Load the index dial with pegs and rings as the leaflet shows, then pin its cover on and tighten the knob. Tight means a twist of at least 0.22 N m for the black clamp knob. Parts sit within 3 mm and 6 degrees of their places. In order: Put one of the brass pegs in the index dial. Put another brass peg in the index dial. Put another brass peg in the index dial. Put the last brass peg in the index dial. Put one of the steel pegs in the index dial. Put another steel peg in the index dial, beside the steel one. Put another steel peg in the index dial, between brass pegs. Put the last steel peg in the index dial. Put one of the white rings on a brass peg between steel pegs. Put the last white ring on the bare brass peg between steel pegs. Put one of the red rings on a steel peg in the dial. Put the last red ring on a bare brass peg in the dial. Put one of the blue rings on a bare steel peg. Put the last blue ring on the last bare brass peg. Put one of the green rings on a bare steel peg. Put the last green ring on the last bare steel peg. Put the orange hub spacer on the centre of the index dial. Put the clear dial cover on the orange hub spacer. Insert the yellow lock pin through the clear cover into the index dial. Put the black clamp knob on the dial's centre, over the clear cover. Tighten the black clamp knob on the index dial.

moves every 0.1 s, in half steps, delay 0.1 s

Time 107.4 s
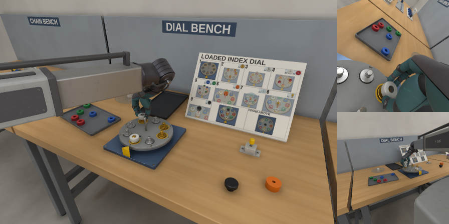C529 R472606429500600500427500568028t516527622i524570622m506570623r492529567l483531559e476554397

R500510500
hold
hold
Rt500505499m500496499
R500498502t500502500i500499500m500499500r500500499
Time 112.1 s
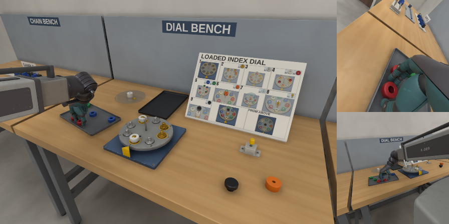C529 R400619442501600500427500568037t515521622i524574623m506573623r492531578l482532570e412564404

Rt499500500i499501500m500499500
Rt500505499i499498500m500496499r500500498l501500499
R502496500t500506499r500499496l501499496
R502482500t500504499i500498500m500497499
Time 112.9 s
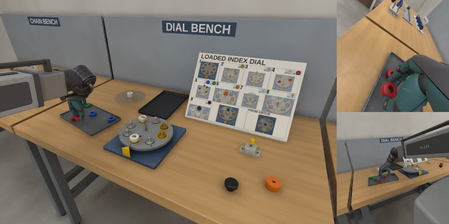C529 R401613442501600500427501568029t515525622i523570623m506569623r492530573l483531565e412559404

Rr500500497l501500499
R502500500
hold
R504498498t500504499
R515490492500504500500
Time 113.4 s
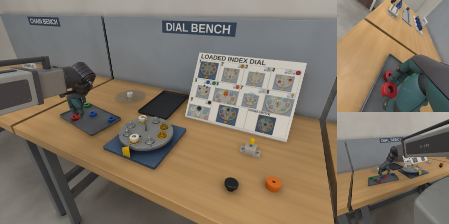C529 R400610442501600500427501568029t515525622i523570623m507569623r492530570l483531563e412557404

R528480483500510500500l500500501
R552476470500516502500
R573478458500522500500
R582482452500526500500
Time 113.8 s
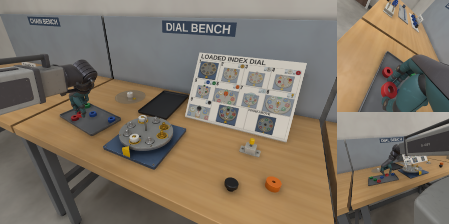C529 R407606439500600500432500573029t515525622i523570623m507569623r492530570l482531563e416554399

R585484450500528500500
R587484448498526500500
R587484448498526500500
R587486450500528498500
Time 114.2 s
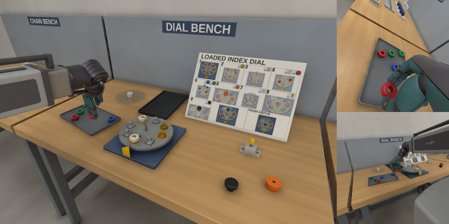C529 R425602428500600500448500585029t515525622i523570623m507569623r492530570l482531563e427551387

R587488450500528498500
R587490448498526500500
R587492450498526500500
R584494452498526498500
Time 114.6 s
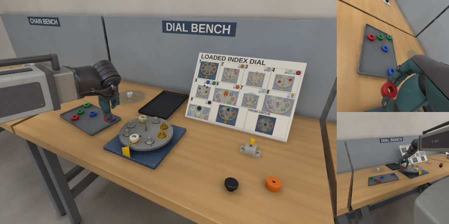C529 R443600416500600500466500594029t515525622i523570623m507569623r492530570l482531563e438548375

R576498457498524498500
R554510470500518500500
R530520485
R513514495498502498500
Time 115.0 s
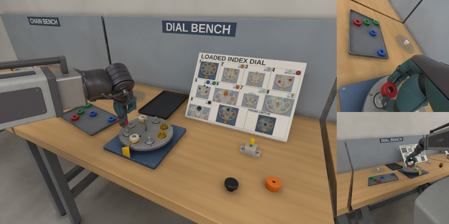C529 R458600407499600500483500598029t515525622i523570623m507569623r492530570l482531563e447548366

R504504500498502498500
hold
R500502500
hold
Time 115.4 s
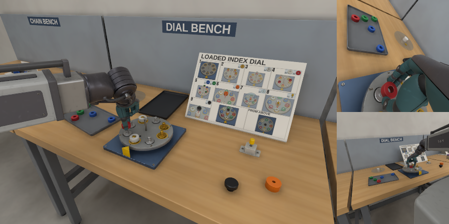C529 R460601407500600500484500599029t515525622i523570623m507569623r492530570l482531563e448550366

hold
R500504502
R500506502
R500510502
R500516500
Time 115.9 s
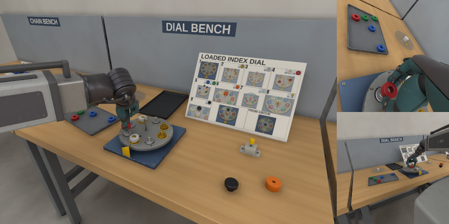C529 R460602407500600500484500599029t515525622i523570623m507569623r492530570l482531563e448550366

R500518500
R502518500
R502518502
R500516502
